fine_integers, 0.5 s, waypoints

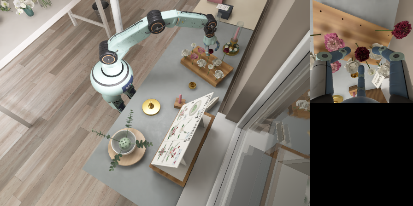R 547 450 191, 17 11 -98, 86 -50 9, 60, tips 0 -38 147, 33 19 147, -33 19 146. Base. Camera 760 -616 1236, -30 40 -87, 87 49 -7
54715,45012,19092,-26956,-15648,-3107,5990,0,-3792,14650,3287,1911,14651,-3290,1883,14644,0,0,0

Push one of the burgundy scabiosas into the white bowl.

54718,44988,18539,-26954,-15647,-3116,5279,0,-3192,14650,2787,1612,14651,-2790,1583,14644,-2,3,0
